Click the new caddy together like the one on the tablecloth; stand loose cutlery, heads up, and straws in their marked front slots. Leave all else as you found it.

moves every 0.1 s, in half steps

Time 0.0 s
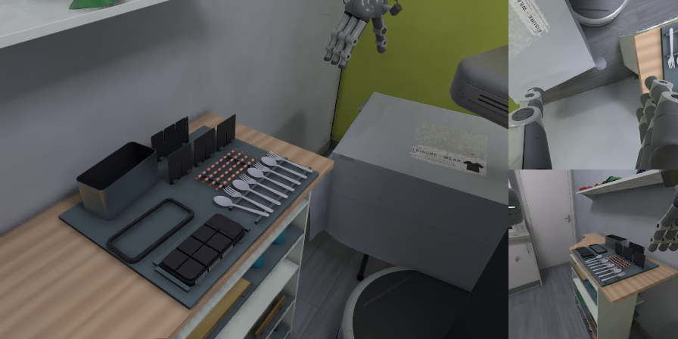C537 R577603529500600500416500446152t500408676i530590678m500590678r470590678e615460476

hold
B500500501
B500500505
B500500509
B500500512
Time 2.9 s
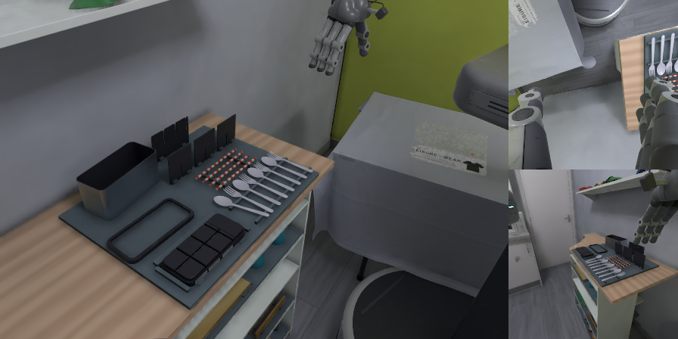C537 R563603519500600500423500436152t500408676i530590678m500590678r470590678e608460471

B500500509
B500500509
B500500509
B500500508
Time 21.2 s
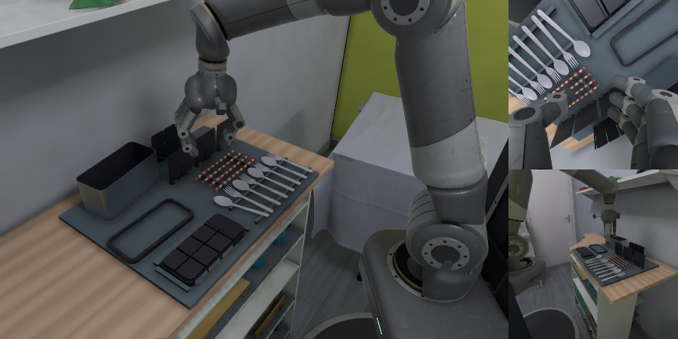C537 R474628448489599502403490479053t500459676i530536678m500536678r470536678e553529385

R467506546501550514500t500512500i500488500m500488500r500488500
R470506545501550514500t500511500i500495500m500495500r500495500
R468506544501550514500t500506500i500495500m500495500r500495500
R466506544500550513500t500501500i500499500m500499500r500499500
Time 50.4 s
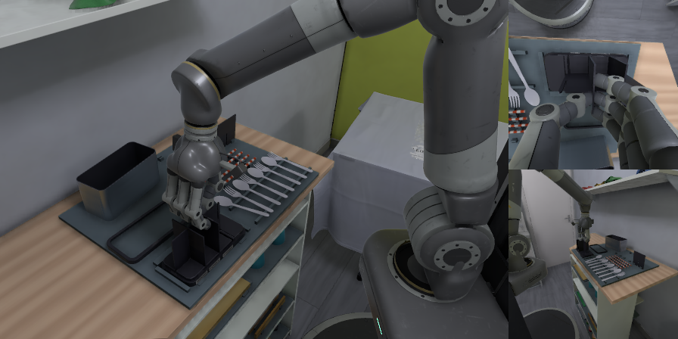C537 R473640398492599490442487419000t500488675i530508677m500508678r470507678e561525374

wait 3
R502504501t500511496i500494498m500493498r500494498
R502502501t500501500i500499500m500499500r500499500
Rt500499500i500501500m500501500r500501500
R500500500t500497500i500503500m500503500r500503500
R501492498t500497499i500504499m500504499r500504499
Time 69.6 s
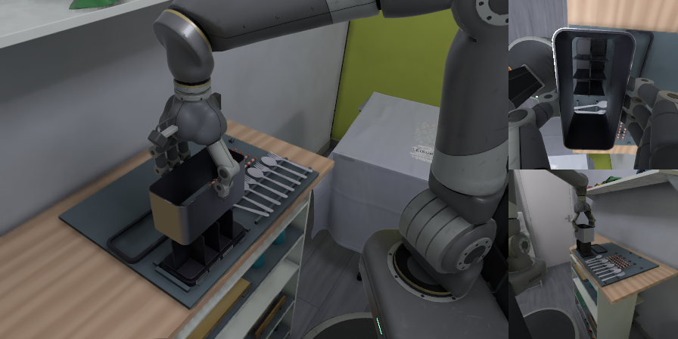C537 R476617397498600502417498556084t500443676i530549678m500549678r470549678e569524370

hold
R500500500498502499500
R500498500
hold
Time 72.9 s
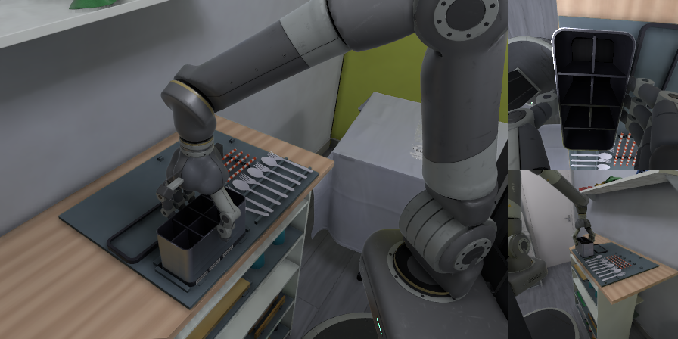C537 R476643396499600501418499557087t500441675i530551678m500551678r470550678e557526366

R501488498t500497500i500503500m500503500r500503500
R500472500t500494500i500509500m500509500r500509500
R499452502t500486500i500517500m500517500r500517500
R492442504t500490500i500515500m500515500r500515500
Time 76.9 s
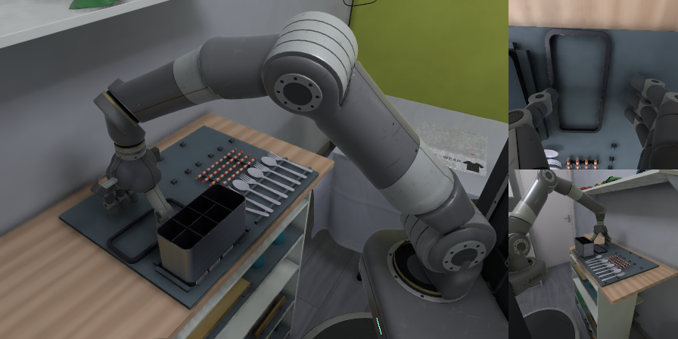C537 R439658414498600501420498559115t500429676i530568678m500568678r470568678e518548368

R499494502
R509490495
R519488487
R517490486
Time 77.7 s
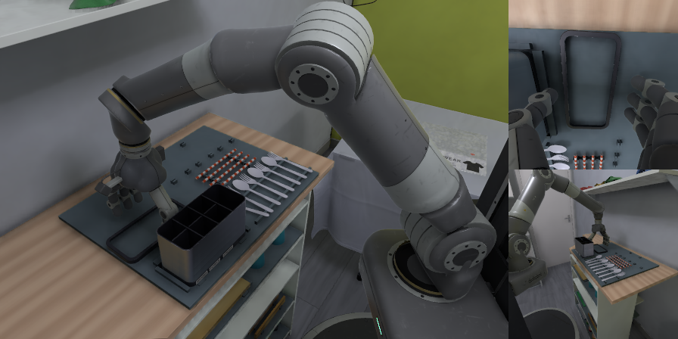C537 R443656411498600501420498559115t500429676i530568678m500568678r470568678e522545366

hold
R503512500t500507500i500496500m500496500r500496500
R505522497500502500500m500495500r500495500
R505526497i500495500r500495500
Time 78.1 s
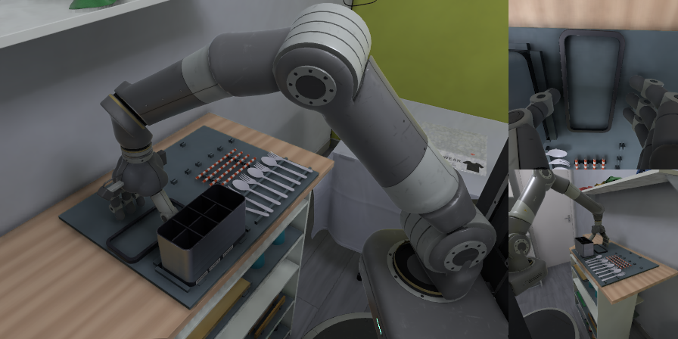C537 R443659411498600501420498560106t500434676i530565678m500564678r470565678e521545366

R503524497i500495500m500495500r500495500e489510491
R501516498i500495500m500495500r500495500e491508492
Ri500495500m500495500r500495500
Rt500502500i500495500m500495500r500495500
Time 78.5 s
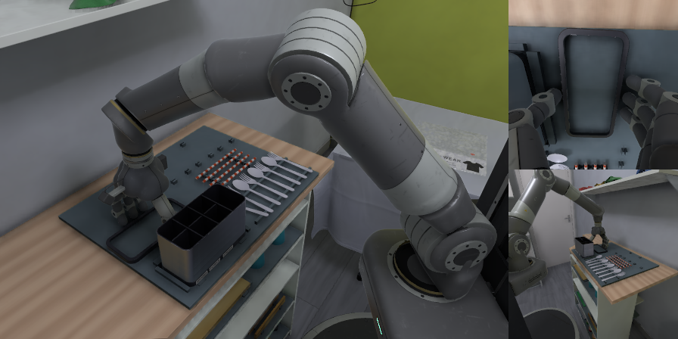C537 R444661411499600501420499560100t500436675i530560678m500559678r470559678e520547365

Rt500503500i500495500m500495500r500495500
Rt500504500i500495500m500495500r500495500
Rt500505500i500495500m500495500r500495500
R500504500t500506501i500495500m500495500r500495500
Rt500506501i500495500m500495500r500495500
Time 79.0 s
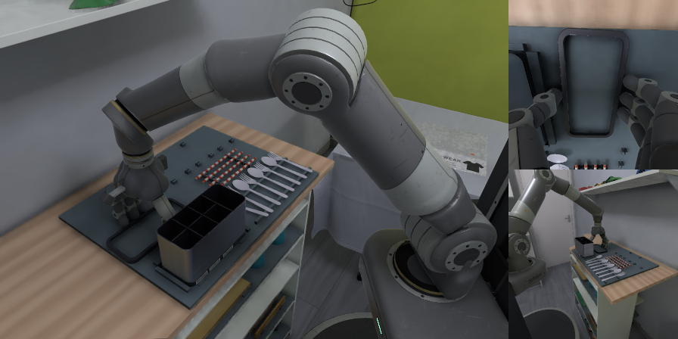C537 R444661411498600501420498560094t500437675i530554678m500554678r470554678e520546365

Rt500507501i500495500m500495500r500495500
Rt500502500i500495500m500499500r500500501
Rt500505500i500499500m500499500r500499500
Rt500508500i500498500m500497500r500497500
R500502500t500512500i500497500m500496500r500496500
R500496500500500500500i500496500r500495500
R500484500i500495500m500495500r500494500
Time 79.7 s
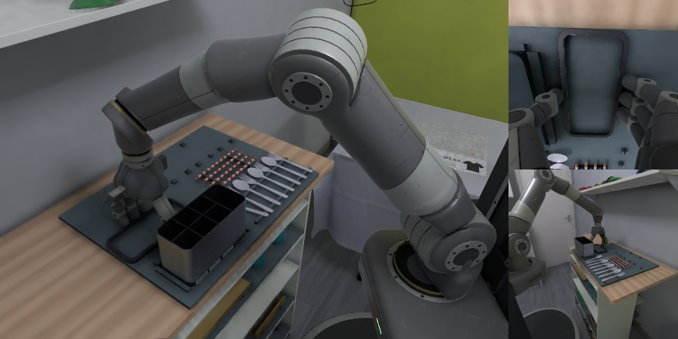C537 R444660411499600501420498560091t500439675i530553678m500553678r470554678e520546365

R500470500m500494500
R502470501
R500478500
hold
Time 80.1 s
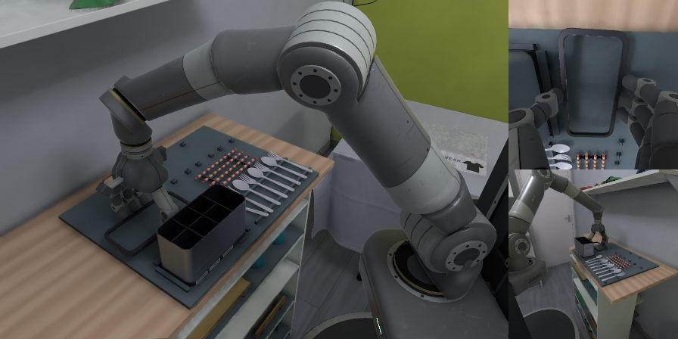C537 R444655411498600501420498560091t500439675i530553678m500553678r470553678e522544365

R499496502
hold
hold
R503482497
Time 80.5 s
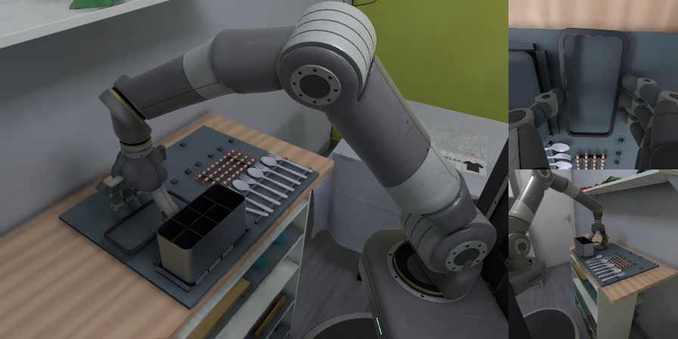C537 R444654411499600501420498560091t500439675i530553678m500553678r470553678e522544365

R505460497
R508432494
R512416492501498498500
R523416488
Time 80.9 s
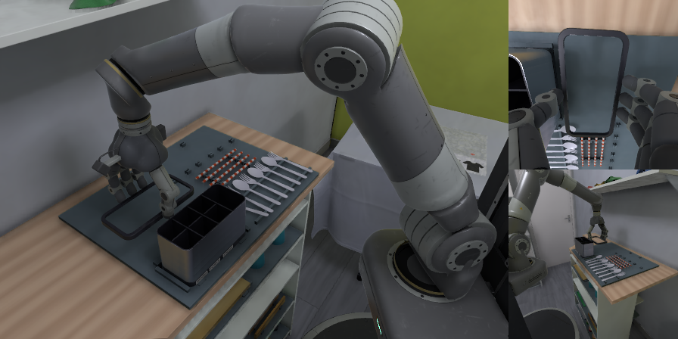C537 R446639409498600502419498559091t500439675i530553678m500553678r470553678e529540365

R535428483
R555450475
R574470468500498500500
R586486462
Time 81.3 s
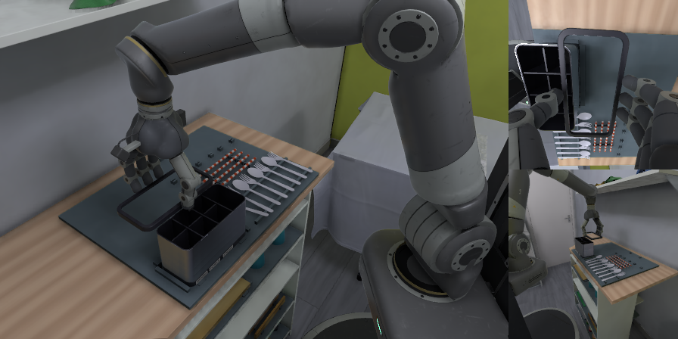C537 R460629403497600502419497559091t500439675i530553678m500553678r470553678e545531364

R590496461500498497500
R576506465
R559512473
R534516484
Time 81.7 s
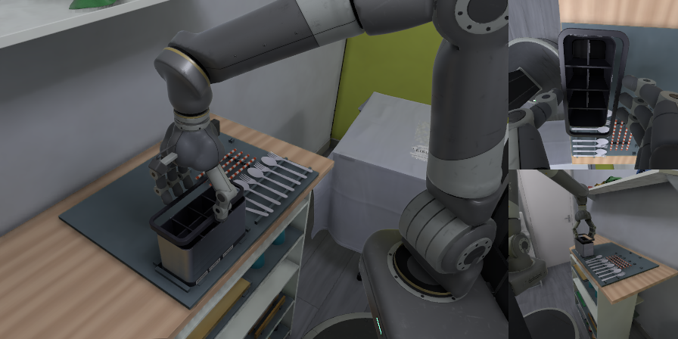C537 R475631397498600502419497558091t500439675i530553678m500553678r470553678e563525367

R514514493
hold
hold
hold
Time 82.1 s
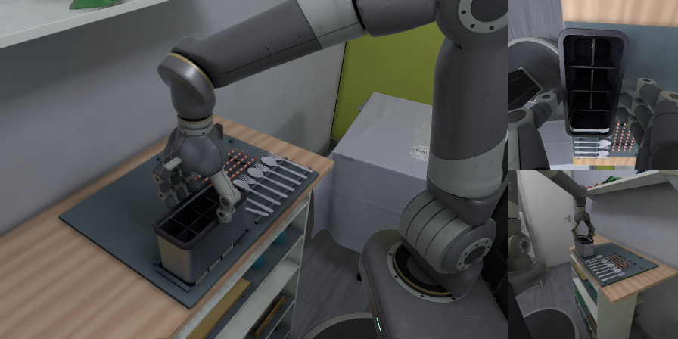C537 R476632396499600502419498558091t500439675i530553678m500553678r470553678e564525367

R502502501
R502504501
R500508503
R499510502
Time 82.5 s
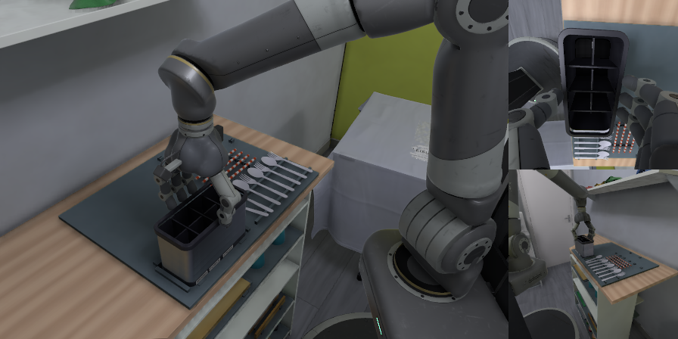C537 R476633396499600502419498558091t500439675i530553678m500553678r470553678e563525367

R500512500500498500500
R500514500
R500512500
R500510500
R500508500
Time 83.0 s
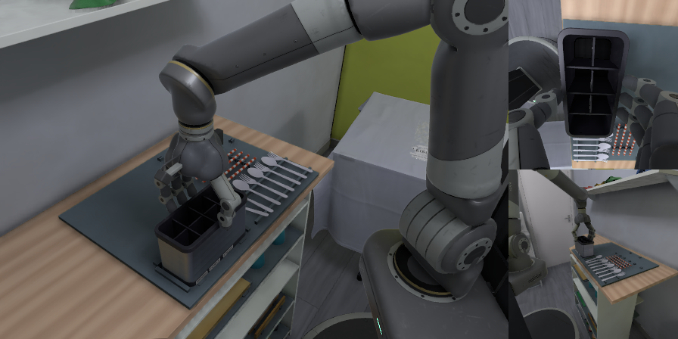C537 R476635397499600502418498557091t500439675i530553678m500553678r470553678e562525367

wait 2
Rt500510501m500495500r500495500
Rt500504503i500503501m500501502r500503501
Rt500491505i500532500m500509503r500531500
Rt500477503i500547495m500527502r500546495
Rt500471499i500556484m500529500r500556484
Rt500476496i500540482m500522498r500541482
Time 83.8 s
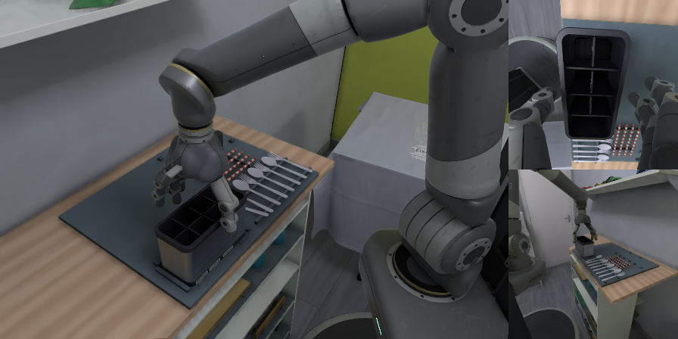C537 R476636396499600502418498557132t500421679i530597675m500576681r470596675e561525367

Rt500487497i500522487m500515497r500522487
Rt500494498i500513491r500512491
Rt500497499i500508493r500508493
R500498500t500503499m500496499
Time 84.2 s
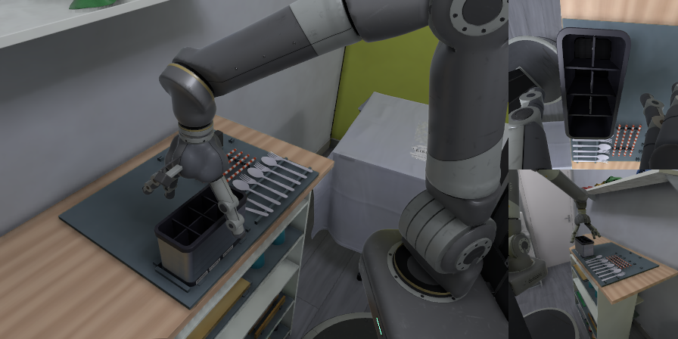C537 R476636396499600502418498557152t500408676i530622659m500590678r470621660e562525367

R500492500t500511500m500488500r500504497
R501486498t500511500
R503480500499500502500t500511500m500489500
R504474498t500508499m500489499
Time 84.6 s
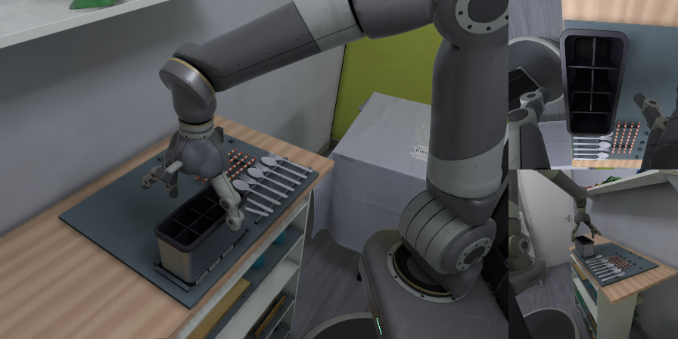C537 R476633396498600501418498557135t500419677i530624657m500577678r470625656e564525368

R503480500t500507499m500489499
R501492498t500506500m500489500
Rt500506500m500487500
R500500500t500507500m500487501
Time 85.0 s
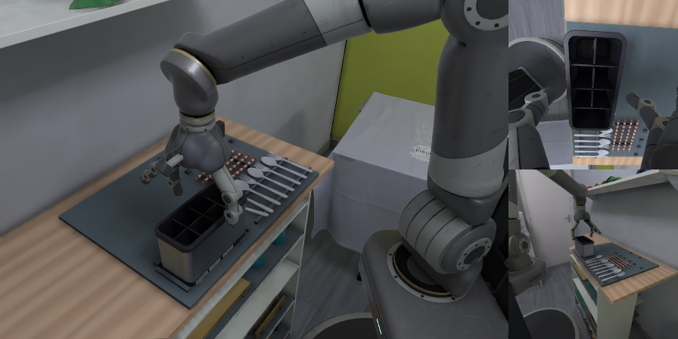C537 R477631396498600501418498557114t500427676i530624657m500563678r470625657e565524368

R500502500t500508499m500488500
Rt500509500m500489500
R500502500t500509500m500495500
R500502500t500509500m500495500
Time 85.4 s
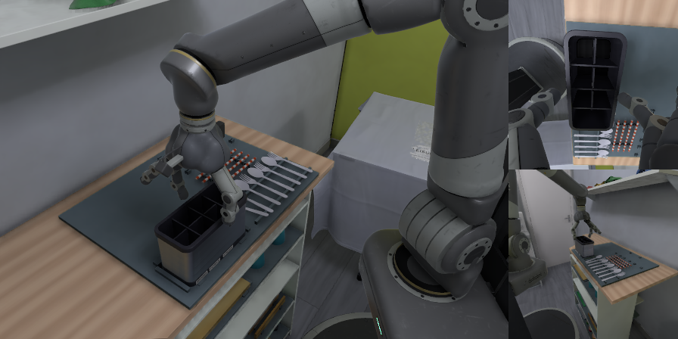C537 R477631396498600501418498557091t500436676i530624657m500550678r470625657e565524368

R500502500t500510500
R500502500t500510500
R500502500t500504500m500499500
R500502500t500500499i500498502m500494500r500498502
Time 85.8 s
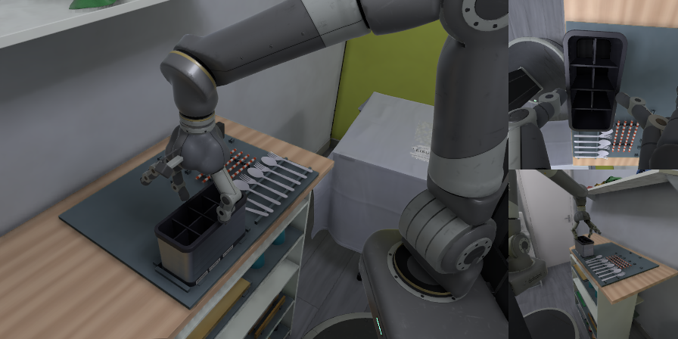C537 R476631396498600501418498557079t500445676i530624657m500548678r470625657e565524368

R500502500t500502500i500500501m500499500r500499500
R500502500t500505500r500499500
R500504500m500502500r500501499
R500506500t500502500m500498500r500501500
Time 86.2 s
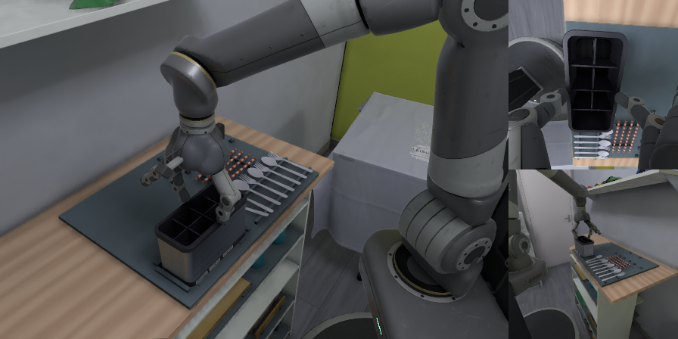C537 R476632396498600501418498557075t500448676i530625657m500546678r470624657e564524368

R500510500t500502500m500501500r500501500
R502514501
R502520501t500502500m500501500
R500524500
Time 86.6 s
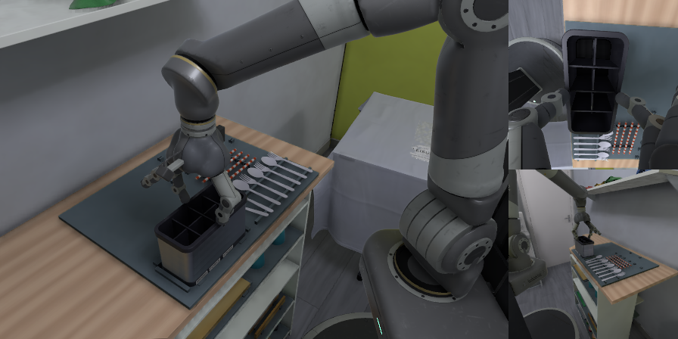C537 R476633396498600501418497557075t500449676i530624657m500547677r470625657e564524368

R500528500t500502500m500501501
R500528500
hold
Rt500503501
Rm500501502
Rt500504501
Rt500508495m500498501
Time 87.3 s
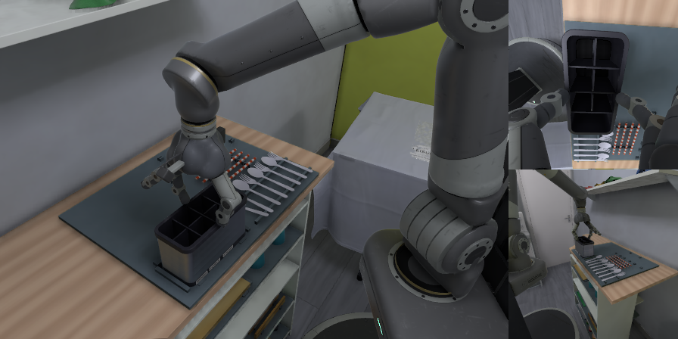C537 R476634396498600501418497557076t500449675i530624657m500548677r470625657e564525368

R502516501t500511489m500498500
R500504503t500515483
R499486507500502497500t500514487m500497500
R500470513500508497500t500506499i500499501m500493499r500499501
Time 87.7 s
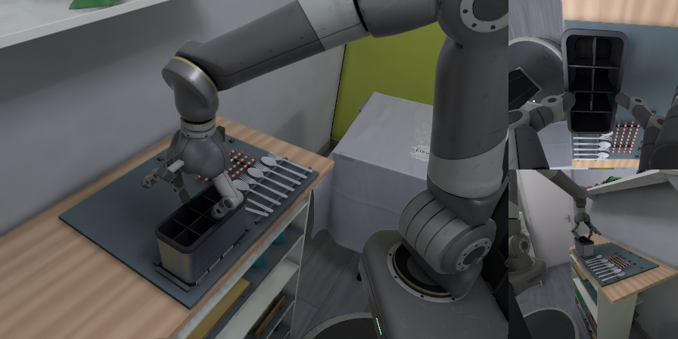C537 R476633397498600502418497558061t500462662i530624657m500546677r470625657e564525368

R498470527500520497500t500498508i500496504m500489497r500496504
R497484544500534497500t500497509i500492506m500489497r500492507
R495496559501544498500t500496501i500501499m500497489r500501499
R495502566501548498500t500499494m500495486
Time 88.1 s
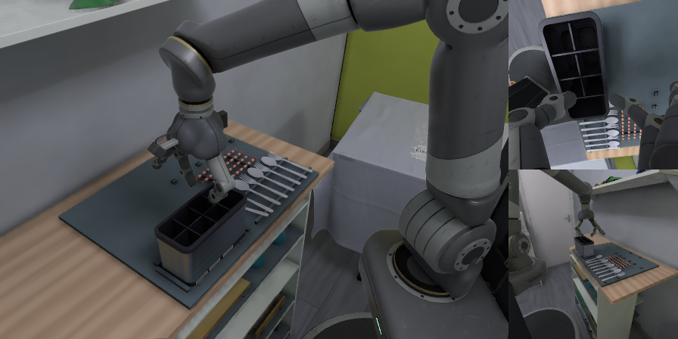C537 R476628406500600502434498575051t500461668i530619662m500535672r470620661e561525368

R495506569503550497500t500501492i500506495e449514489
R493508570503550497500m500499494
R495506569503548497500m500500498
R498508568503548497500t500500498
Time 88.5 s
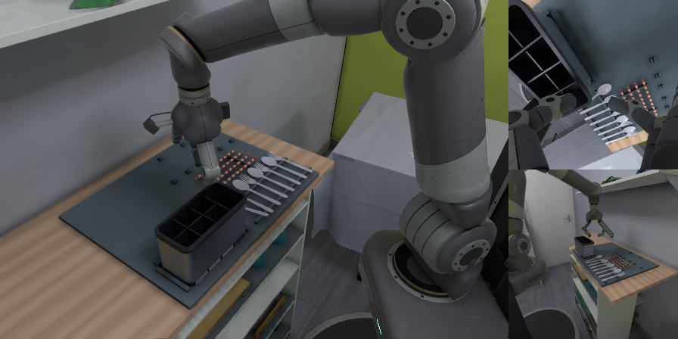C537 R475630421504600503468499595047t500463660i530624657m500533660r470622659e549529367

R497512563501550498500t500501498
R499514557501550498500t500502499
R504520548503548497500t500499503m500498500
R507530535504548498500t500501502i500497502m500495498r500500499
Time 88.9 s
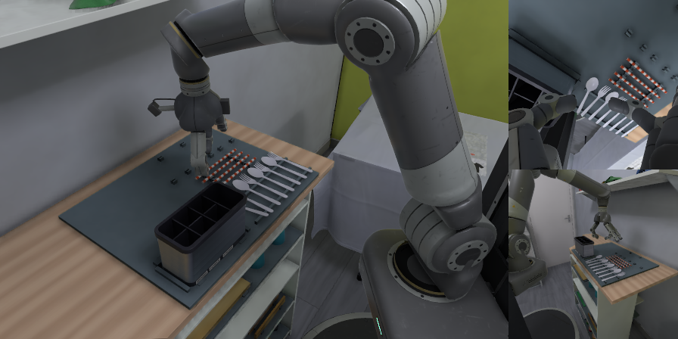C537 R475633434507600501506498600045t500464658i530624657m500532660r470623659e538534368

R515548520504550498500t500500501i500500499m500499500r500502498
R525562508503550497500t500503498i500498502m500497499r500501499
R529572493503548497500i500502498m500503501
R534574481501546498500m500502501r500505496
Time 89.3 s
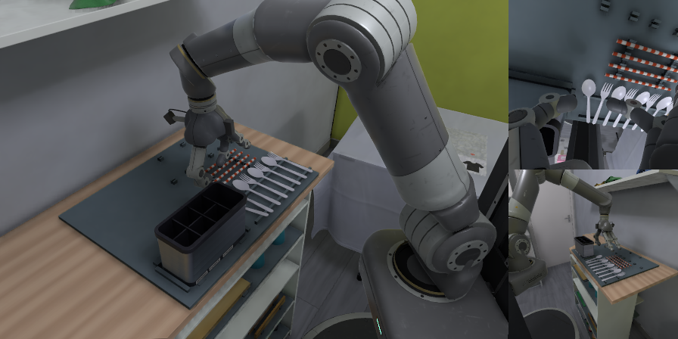C537 R480646436510600500544496590042t500465658i530624658m500530659r470620661e531538366

R528560479501534498500i500501499
R519542487501522498500
R508520494502512501500
hold
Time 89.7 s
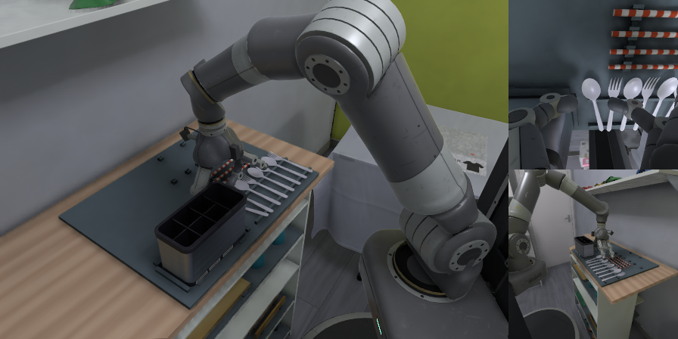C537 R484656433510599499561495579043t500466658i530625657m500532660r470625657e528540364

hold
R500500500
R500504500t500505500m500496500
R496516502t500506500m500495500
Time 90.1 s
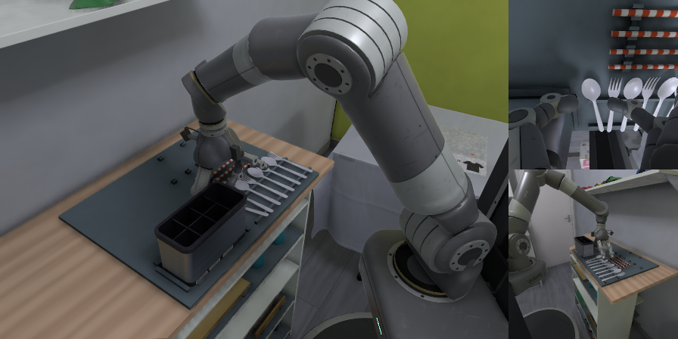C537 R484657433510600499561495579040t500467658i530625657m500530660r470625657e529540364

R493528502500500497500m500495500
R496528502t500504500m500495500
R499522502t500503500m500495500
R500514500m500495500
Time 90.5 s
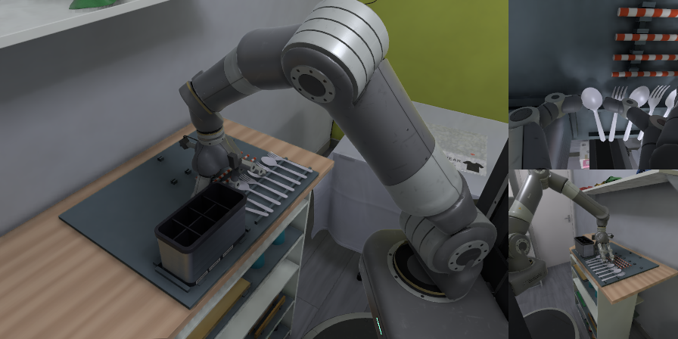C537 R483662433511599499561494579029t500472658i530625657m500524660r470625657e524543364

Rt500503500m500495500
R500502500t500503500m500495500
Rt500504500m500495500
Rt500504500m500495500
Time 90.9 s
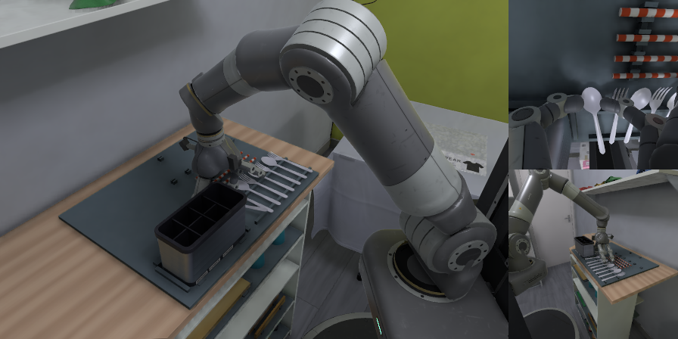C537 R483663433511599499560494579022t500474659i530625657m500520661r470625657e524543364

R501498498t500499499m500494499
R501492498t500499499
R500482500m500493499
R500466500m500493499e514490493
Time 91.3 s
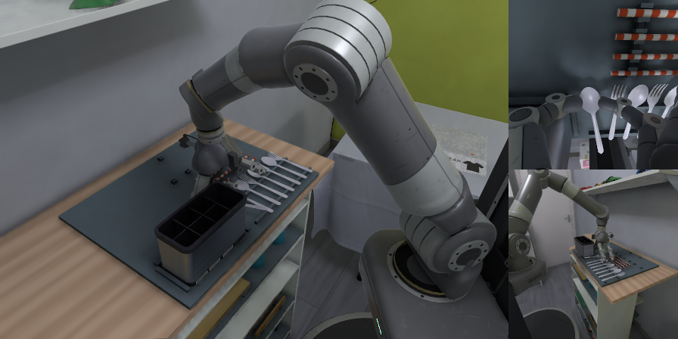C537 R483660433511599499561494579022t500472659i530625657m500517662r470625657e525542364

R500456500e518486491
R500470500m500493498
Rm500492498
hold
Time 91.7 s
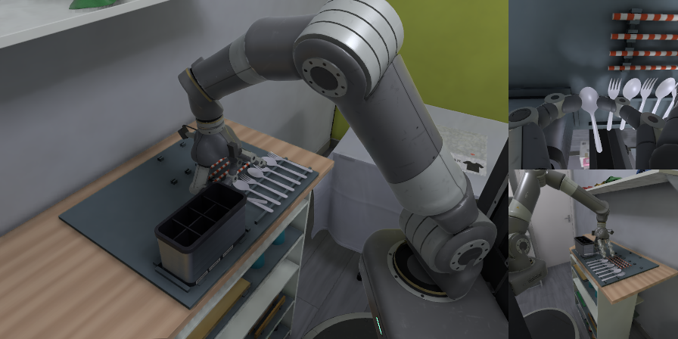C537 R483655433511599499561494579021t500471659i530625657m500515663r470625657e527540363

R500500500m500492498
R500498500499498502500t500506498i500499501m500494496r500499501
R496490505495494506500t500508497i500495504m500492494r500496504
R494478508491490511500t500510496i500493506m500489492r500493506
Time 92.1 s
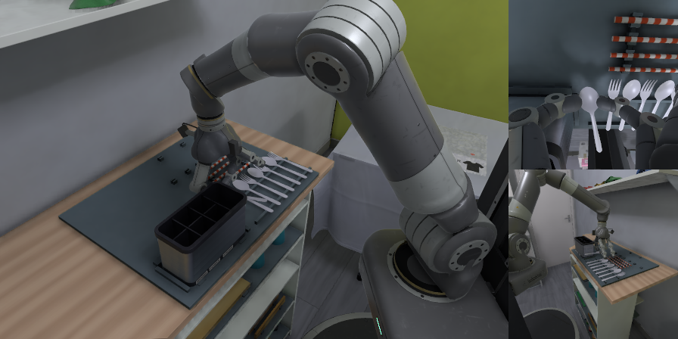C537 R483653434508600497558498581021t500471659i530622659m500515663r470623658e528540364

R487464513483482520500i500492506r500492507
R482452516475474526500i500492506r500490508
R483446517473470529500i500492506r500492506
R484446513474470531500i500492505r500493505
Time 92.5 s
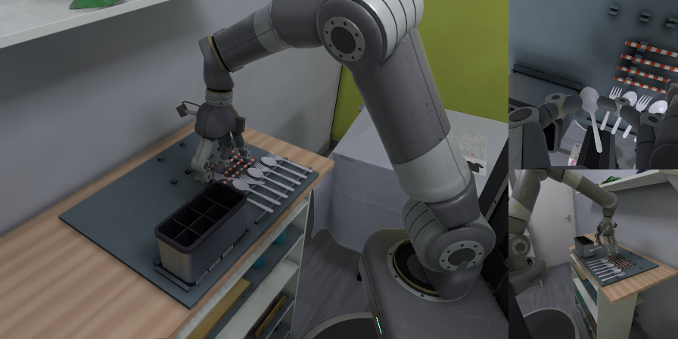C537 R478643437491597479538523589020t500472659i530613666m500515663r470612668e536535375

R488448505474470531500i500492505
R490450497473470532500i500492505r500497502
R496450483477472533500i500492505r500498501
R500448469482476534500i500492505r500498501
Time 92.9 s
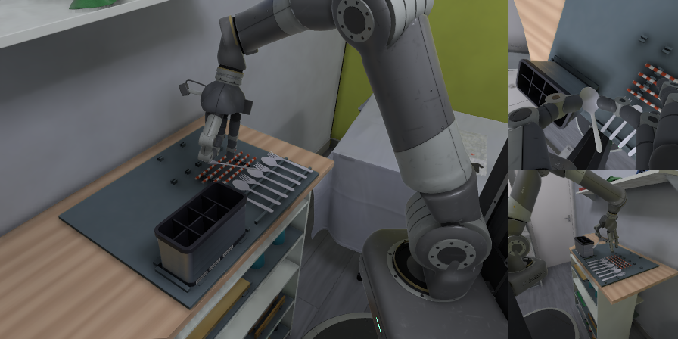C537 R476631434475588459509545589020t500472659i530603672m500515663r470608670e542533385

R510448451486478535500i500491504r500498501
R516450438489480538500i500493503r500496502
R522452424489480538500
R525456417489480538500i500498501r500495502
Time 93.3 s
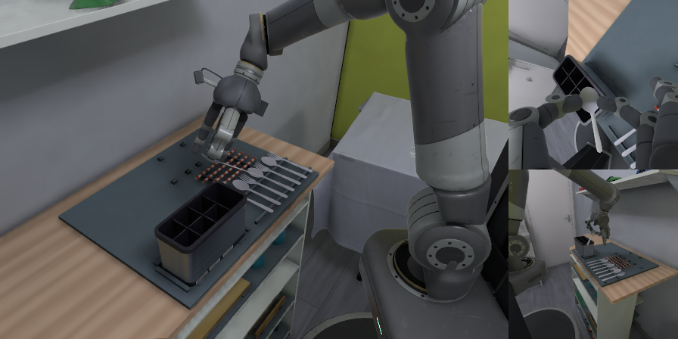C537 R480620419458574447481550584020t500472659i530596676m500515663r470603672e557527383

R525458414490480536500r500495502
R525458414489478535500r500495502
R521460416488478537500r500494503
R515464416489480538500
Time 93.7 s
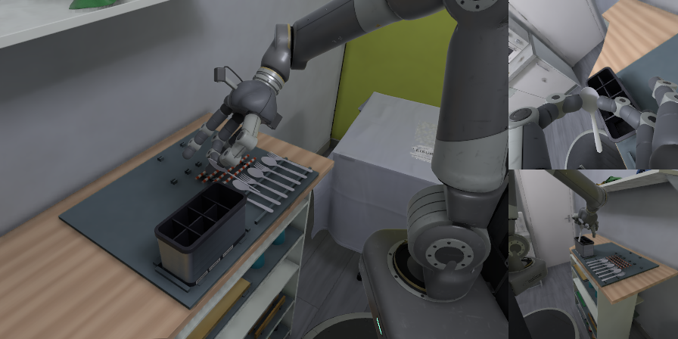C537 R484610399449556435454546576020t500472659i530595676m500515663r470597675e573523378

R504470420492480538500
R492478425494480539500
R475486430499482541500
R464492436504484545500
